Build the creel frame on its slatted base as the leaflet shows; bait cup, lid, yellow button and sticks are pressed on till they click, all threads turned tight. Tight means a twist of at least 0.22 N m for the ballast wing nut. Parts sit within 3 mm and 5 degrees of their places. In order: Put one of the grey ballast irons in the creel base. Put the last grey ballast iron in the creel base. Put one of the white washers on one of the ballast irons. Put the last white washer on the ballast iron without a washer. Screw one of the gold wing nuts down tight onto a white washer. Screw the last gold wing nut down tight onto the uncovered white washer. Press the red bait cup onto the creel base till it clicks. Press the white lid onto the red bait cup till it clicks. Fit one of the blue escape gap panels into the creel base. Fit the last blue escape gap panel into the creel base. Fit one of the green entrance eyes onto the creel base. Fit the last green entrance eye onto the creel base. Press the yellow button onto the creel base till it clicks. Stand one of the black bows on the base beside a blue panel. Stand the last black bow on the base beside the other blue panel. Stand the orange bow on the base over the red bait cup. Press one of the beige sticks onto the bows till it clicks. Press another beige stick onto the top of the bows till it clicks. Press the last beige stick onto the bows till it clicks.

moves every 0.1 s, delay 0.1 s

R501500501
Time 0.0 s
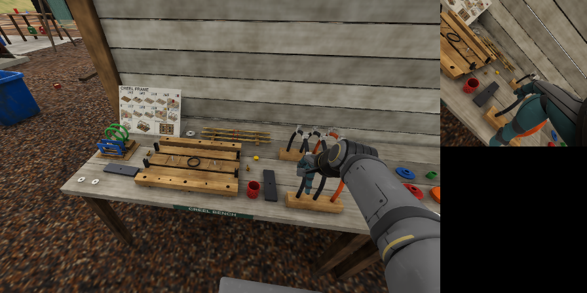C540 R566610341500600500513500599081t513490603i518589604m503590605e544553241

R501498501
R501491501e500491500
R500482500e500482500
R500472500e500474499
R501466500e500471499
R501466501e500471500
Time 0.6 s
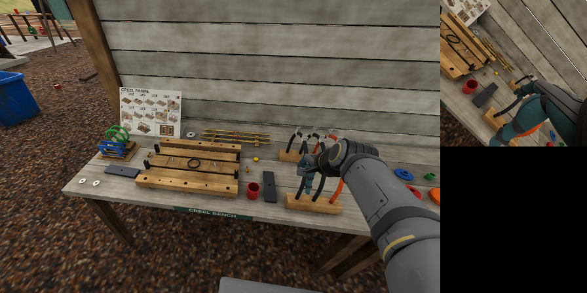C540 R566609341500600500513500599081t513490603i518589604m503590605e544552240

R501468501e500471500
R500471501e500471500
R500472501e500471500
R500472500e500471500
R501476500e500471501
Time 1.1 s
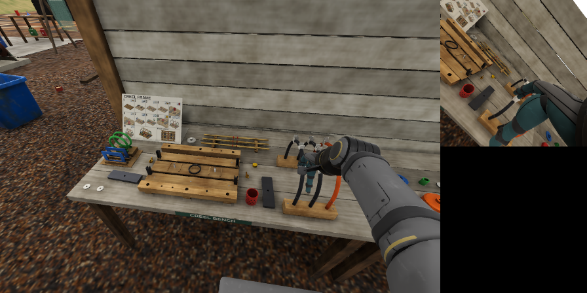C540 R566608341500600500513500599081t513490603i518589604m503590605e544552240

R501484500e500477501
R501492501
hold
hold
hold
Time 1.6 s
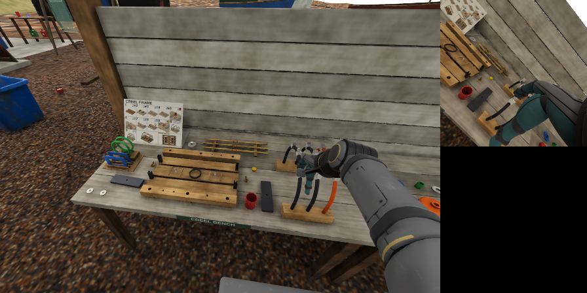C540 R566610341500600500513500599081t513490603i518589604m503590605e544553241

B501501500
B503505500
B507513500
B513523500
B518532500
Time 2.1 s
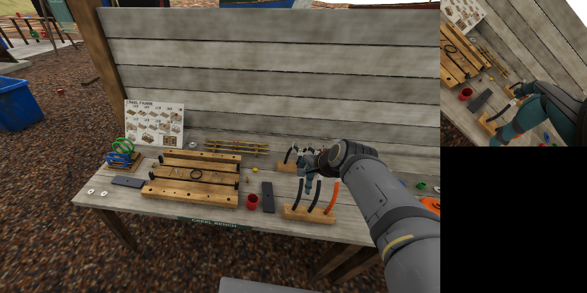C540 R566610341500600500513500599081t513490603i518589604m503590605e543553241

B522540500
B526546500
B530553500
B533558500
B535562500
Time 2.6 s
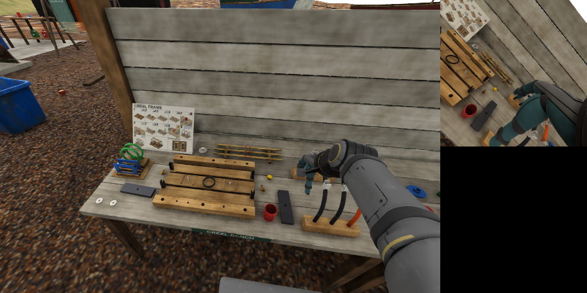C540 R566610341500600500513500599081t513490603i518589604m503590605e543553241

B536564500
B537565500
B537565500
B536564500
B535562500
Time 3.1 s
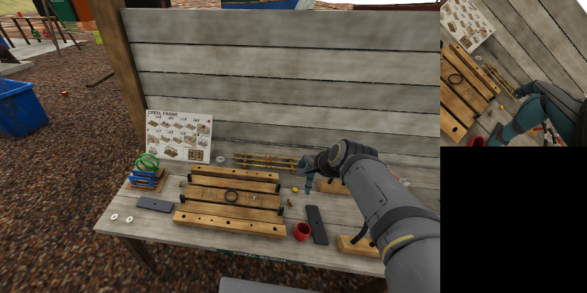C540 R567610341500600500513500599081t513490603i518589604m503590605e544553240

B532558500
B530553500
B526546500
B522539500
B518531500
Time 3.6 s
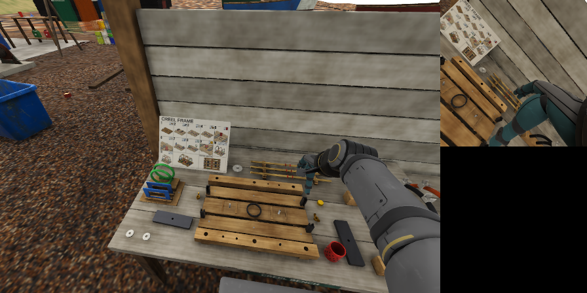C541 R567610341500600500513500599081t513490603i518589604m503590605e544553240

B513523500
B508514500
hold
hold
hold
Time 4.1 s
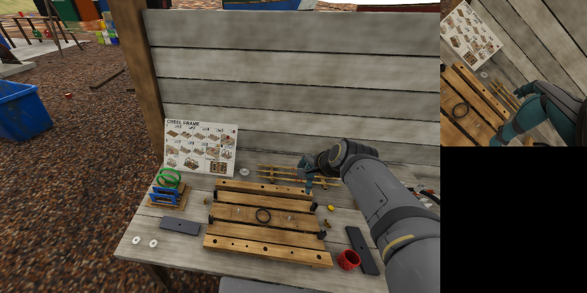C540 R567610341500600500513500599081t513490603i518589604m503590605e544553241

hold
hold
R513509502500506500500t500504501i500497501m500496500
R527520503500512500500i500495501m500495500
R542532504500519500500t500504501m500495500
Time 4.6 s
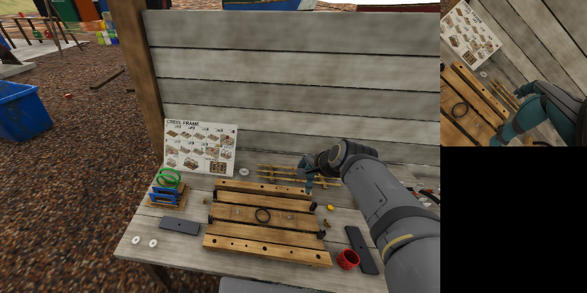C540 R569612342500600500517500598081t513492604i518586605m503587605e544553242

R550539505500523500500t500507500i500495500m500495500
R555543504500525500500i500495500m500495500
R557545503500526500500t500505501i500497501m500498500
R557546502500527500500t501523500i500485501m500491500
R556546501500527500500t499500500i500499500m500498500
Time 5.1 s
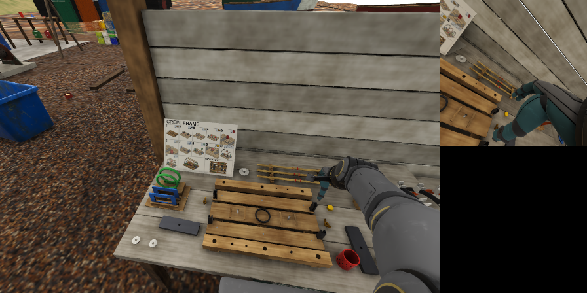C540 R589628343500600500548500588065t513502605i518578606m503580605e546551254

R555545500500527499500t500497499
R554545498500527499500
R553545497500527499500
R552546495501527500500
R550546493501527499500
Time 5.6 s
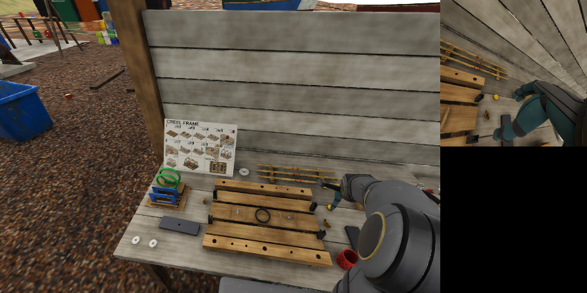C540 R608644342500600499574501568067t513500604i518579606m503579605e553553268

R549545490500527499500
R547544487500527499500
R545544484500527499500
R542545480500527499500
R540545477500527499500
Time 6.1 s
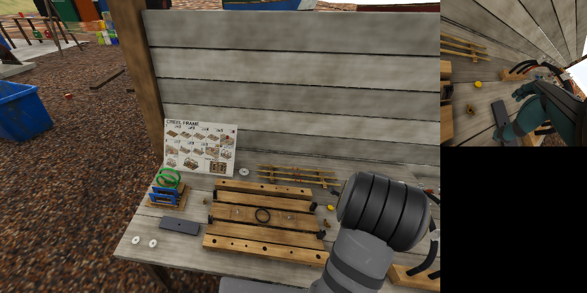C540 R628664337499600500594501534067t513499604i518579606m503579605e559563290

R538544475500527499500
R537544474500527499500
R536545473500527499500
R533547474500525499500
R525547479500519500500
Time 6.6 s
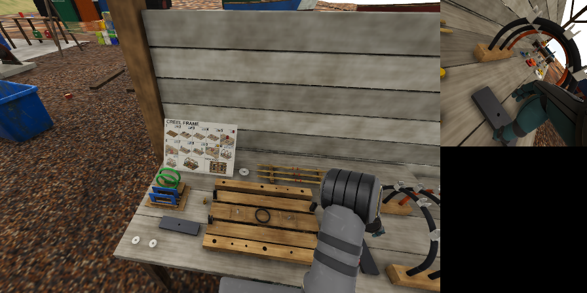C540 R642681327500600500600500498067t513499604i518579606m503579605e565578304

R516545487500512500500
R508533493500506500500
R503520498
R501509499
hold
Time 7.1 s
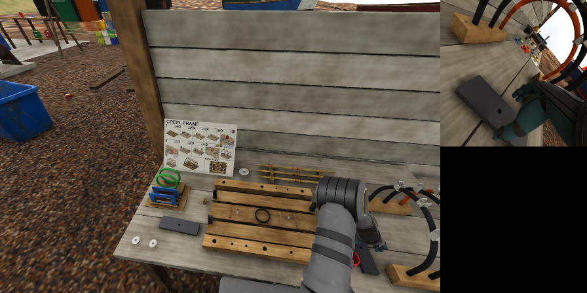C540 R646694323500600500599500487067t513499604i518579606m503579605e569589309

R500502500
hold
hold
hold
R501505503
R501510506
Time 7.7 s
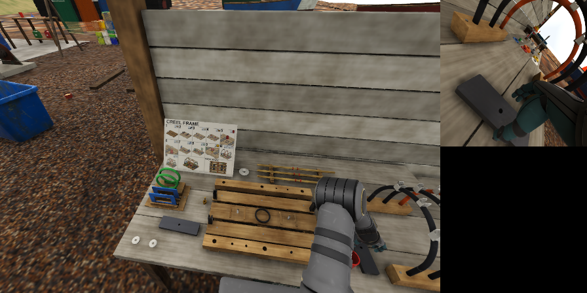C540 R646694323500600500599500487067t513499604i518579606m503579605e569590310

R501516506
R501518504t500503500i500498500m500497500
R501515501t500506500i500496500m500495500
Rm500495500
R500504500t500505500i500496500m500495500
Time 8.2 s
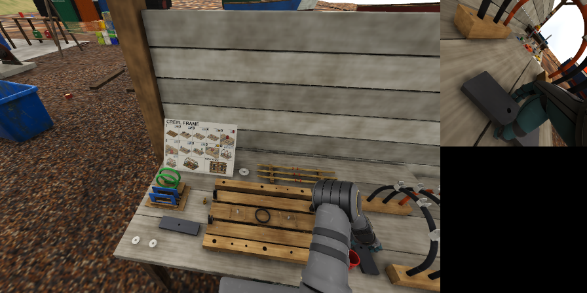C540 R647700325500600500599500487059t513504604i518576606m504575605e570595312

Rt500505500i500496500m500495500
Rt500505500i500496500m500495500
Rt500505500i500496500m500501500
Rt499500500i500501500m500499500
Rt501520497i500488499m500493499
Rt503540489i499474496m500484497
Rt506552477i499463490m500479495
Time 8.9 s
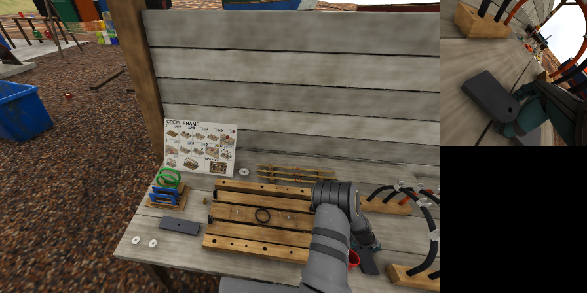C540 R647701325500600500599500487050t513510604i518572605m504573605e570595312

Rm500479495
Rt506552475i500462488m501477494
hold
hold
R500486501
R499471501t507553473
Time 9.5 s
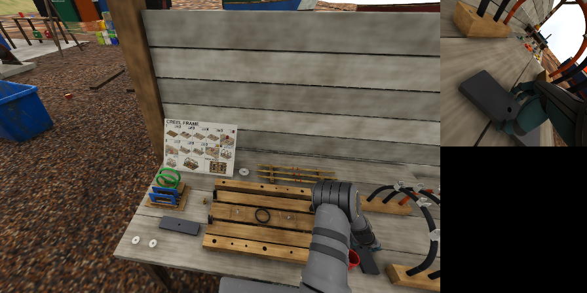C540 R647701325500600500599500487048t513510605i529569605m506571605e570595312

R495453503500499499500
R487440506
R470440513t515553473m497476493
R455450519i486466488
R442464524t516554472i486465487
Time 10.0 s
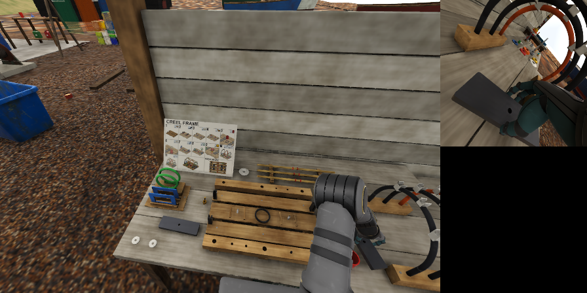C540 R641684327500600500599500487047t508510604i531567605m507572606e561580307

R436476527e455480494
R433482528e457485494
R433485528t508554472i494463487m501481494e460488493
R433486528e462490492
R433486528e466492491
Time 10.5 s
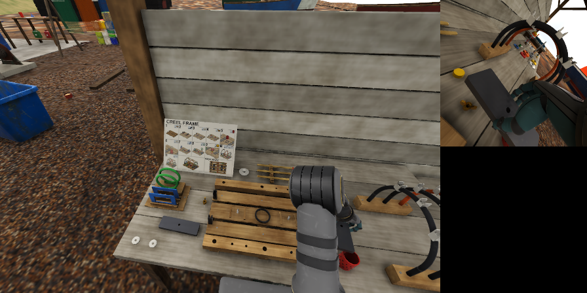C540 R617676337501600500599499487047t523509604i521570605m502567605e544574304

R433486528500501501500t498553474m502483495e469493490
R433487528e472495490
R433489528t496553474e474498492
R435494527e476502496
R448508521t497554474e480511504
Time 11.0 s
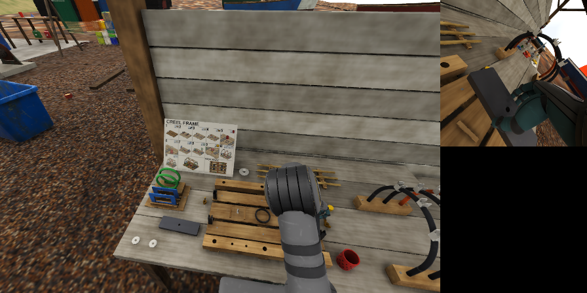C540 R591672348500600500599500486047t523509605i521570605m503568605e532572301

R464523514e485519512
R481529507e491522515
R492527503t499554473e495519514
R498518501e498513510
R500509500e500507506
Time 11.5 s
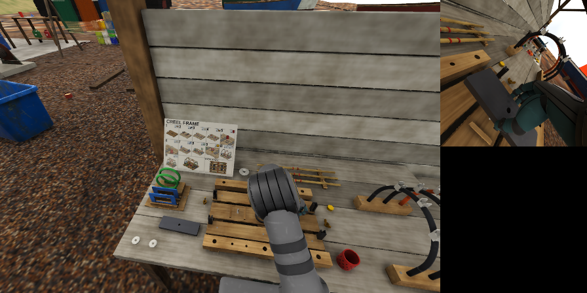C541 R579681353500600499599500486048t516509605i522570605m504569606e528579305

R501503499e501503503
R501499499m501478493e501501501
Re501500500
hold
hold
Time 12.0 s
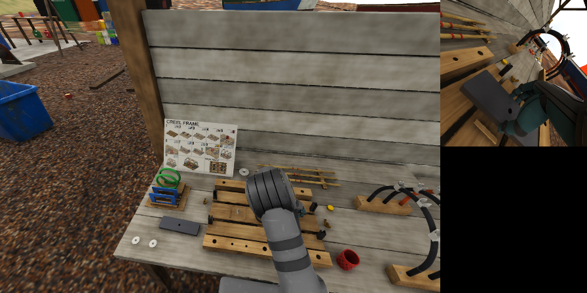C541 R579684353500600500599500486048t510510605i523570605m505571606e528580306

Rt510553473i494462487
hold
R501495499
hold
hold
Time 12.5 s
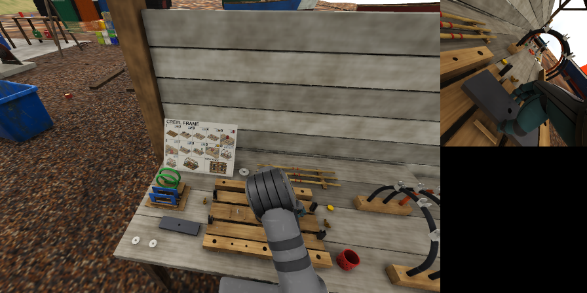C541 R579684353500600500599500486048t513510605i521570605m505571605e528580306

hold
hold
R501497499499500500500t509553473m501479494
R501498500496500500500
R501500501495500500500
R501502501
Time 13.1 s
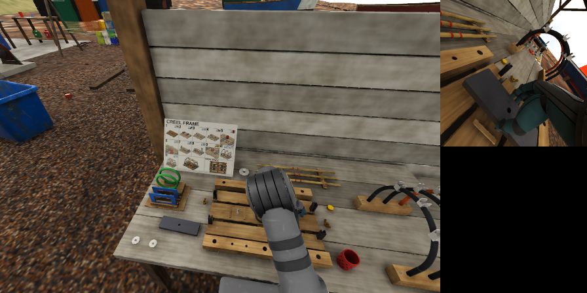C541 R580684353500600497599500486048t518510605i521570605m505570606e528581307

R501503501
R501504500
R501504500
R500504499
R500506499t501553473m500481494
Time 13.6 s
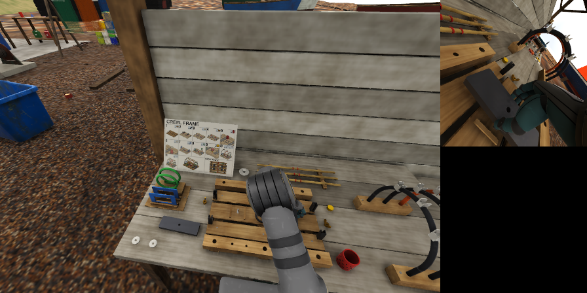C540 R580686354500600495599500487048t520510605i520570605m505569605e529583308

R500496499
hold
hold
hold
hold
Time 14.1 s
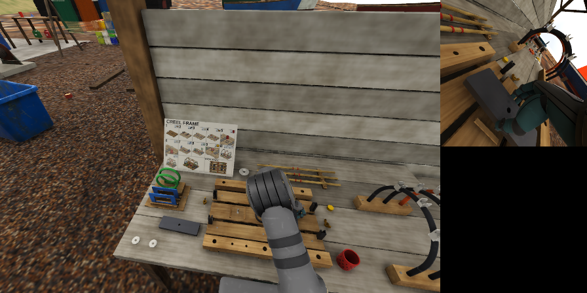C541 R580686353500600495599500487048t517510605i520570605m505570605e528583308

hold
R500496500500499500500
R500496500499497500500
R500497500498495500500
R500497500497494501500
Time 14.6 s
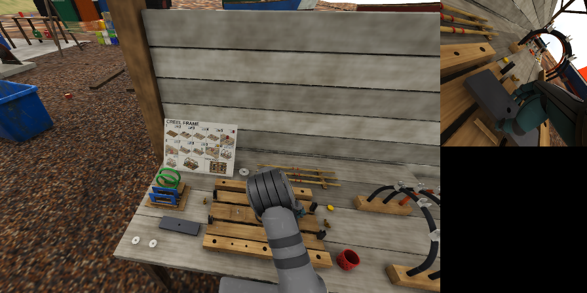C541 R580686353500600494599499489048t517510605i520570605m505570605e528582308

R500498500497494501500t502553474
R501500499
R501502499
R501503499
R500504500
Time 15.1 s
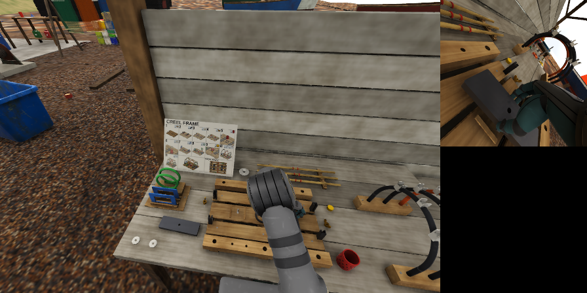C541 R580688353499600491600500494048t514510605i521570605m505570605e529583308

R500504500
R500504500
R501504499
R501504499
R501504499
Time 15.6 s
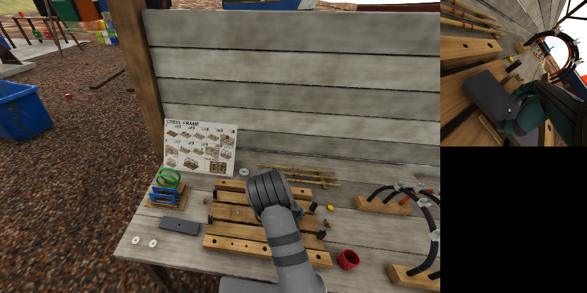C541 R580691353499600491600500494048t514510605i521570605m505570605e529585310

R500504500
R500504500
R500503500
hold
R501496500
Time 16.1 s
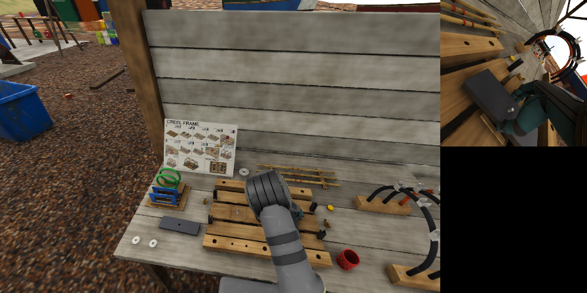C540 R580693354500600492600500494048t513510605i521570605m505571605e529587311

Rt507553473
hold
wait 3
R500497500
R500497500500502499500
R500498500501504499500
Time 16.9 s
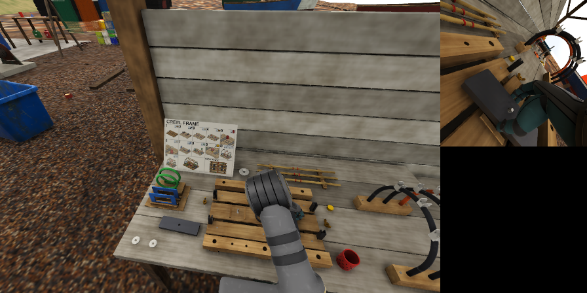C540 R580692353500600491600500494048t514510605i521570605m506571605e528586310

R499498500501506499500
R500498500501506499500
R500499500
R501501499
R500503499
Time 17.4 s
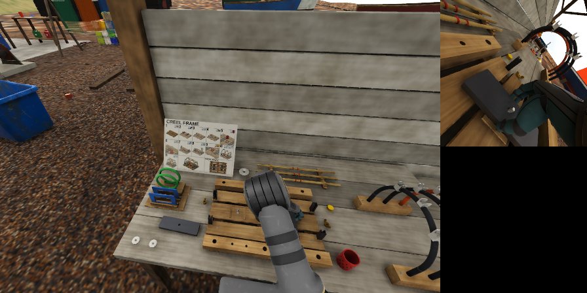C541 R579693353500600492599499487048t514510605i521570605m506570605e528588311

R500502499
hold
R500501500
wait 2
R501497500
Rt507553473
hold
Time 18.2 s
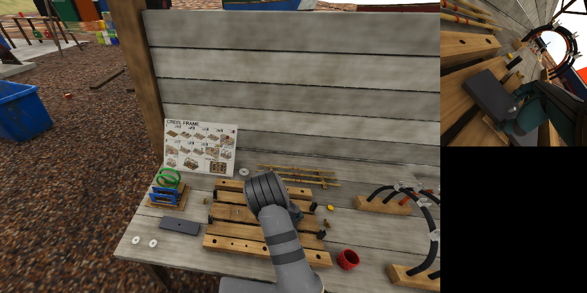C540 R579694353500600493599499487048t514510605i521570605m506570605e528588311

hold
hold
R500496500
hold
hold
hold
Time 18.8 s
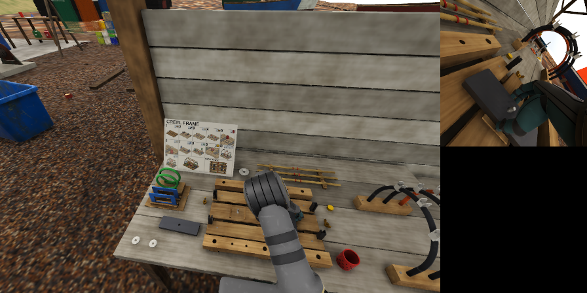C541 R579693353500600492599499487048t516510605i521570605m506570605e528588311

R501502500t503536489i496474494m500488497
R501504500t500507500i499496500m500498500
R500504500t500499500i500501500m500501500
R500504499t500499500i501502500m500502500
Rt500499499i501502500m500502500
R500500499t500495499i500507500m500508500
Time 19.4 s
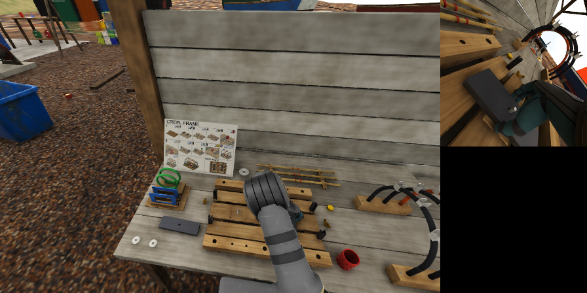C540 R580694354500600493599499487054t515507605i520573605m505572605e528589312

R500486499t499488499i499514500m499514500
R498471499500499500500t498487499i498517498
R483459499501494500500t498494500i498509499m499506500
R466459498501488500500t498500501i498499500m499500500
R445469497501481500500t499503501i499495501m499497500
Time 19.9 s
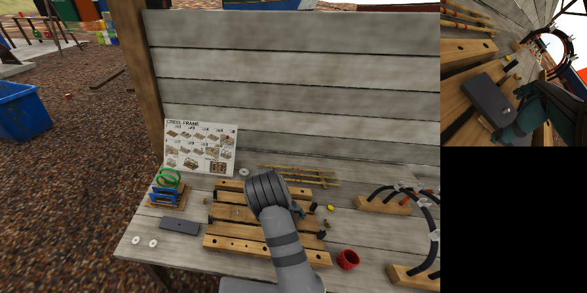C540 R577686353501600493600499490079t514495604i518588605m504585605e526581306

R433482497500477500500i500494501m499496500
R426491496500474500500t500502500i500495500m500495500
R424496496501473501500i500496500m500497500
R423497496501473501500
R423498496501473501500
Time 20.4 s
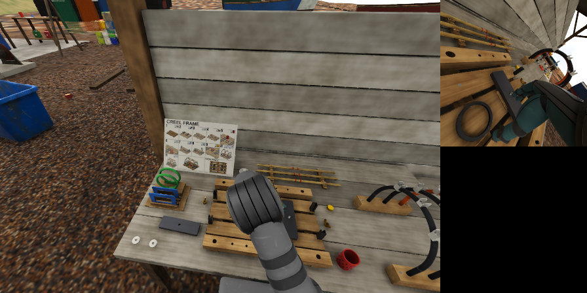C540 R551680352503600495598499522069t513499604i518580606m504580605e515574294

R423498497501473501500
R423498496501473501500
R423498496501473501500
R423498496501473501500e487499481
R423497497501473501500e488500484
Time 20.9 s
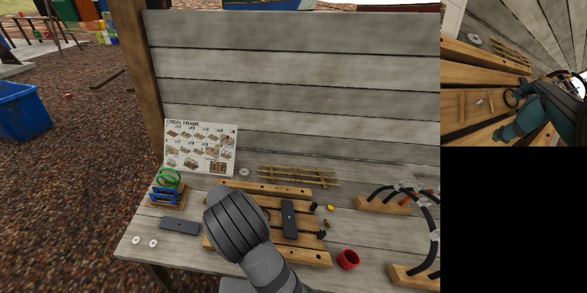C540 R521679351503600497583499555068t513499604i518579606m504580605e507573284

R423497497500473502500
R423497497500473502500
R423498496500473502500
R423497497501473502500
R423498496501473502500
